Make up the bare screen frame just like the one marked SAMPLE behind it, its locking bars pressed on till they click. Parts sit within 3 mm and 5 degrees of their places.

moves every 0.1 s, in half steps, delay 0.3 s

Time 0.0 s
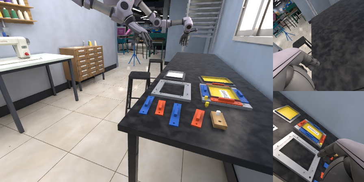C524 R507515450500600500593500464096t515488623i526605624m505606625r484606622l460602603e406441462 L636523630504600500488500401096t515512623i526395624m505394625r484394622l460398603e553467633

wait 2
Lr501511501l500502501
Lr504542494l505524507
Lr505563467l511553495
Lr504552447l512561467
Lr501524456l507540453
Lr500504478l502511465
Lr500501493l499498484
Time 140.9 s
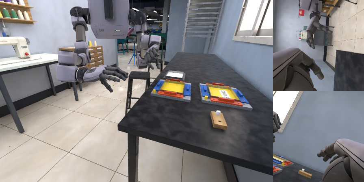C524 R480548384578562509562427473096t515488623i526605624m505606625r484606622l460602603e413532462 L527537424538566436574519564014t515474624i522433626m505456574r489460566l473463559e513555532

done
